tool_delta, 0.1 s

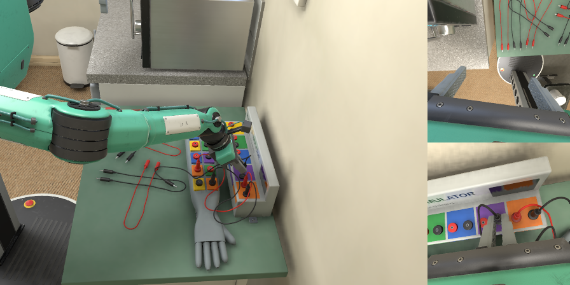R 159 811 801, 59 81 6, 10 0 -99, 11. L -270 520 1190, 0 100 0, -12 0 -99, 110. Camera 931, 6 67 74, 100 -10 0

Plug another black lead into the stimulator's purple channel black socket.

R496500506500500500490 L500500500
